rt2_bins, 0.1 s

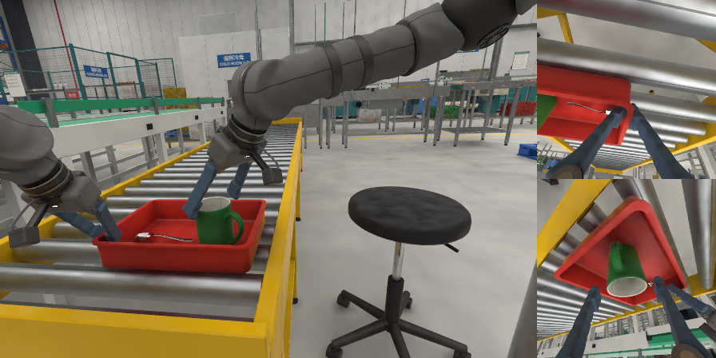R 466 251 111, 44 37 -82, -65 76 0, 102. L 493 468 48, 47 -18 -87, 35 94 0, 3. Camera -43 245 304, 93 -20 -30, -23 -97 -5

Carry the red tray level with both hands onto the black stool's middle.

0 127 126 132 128 132 123 46 128 128 128 128 128 128 255
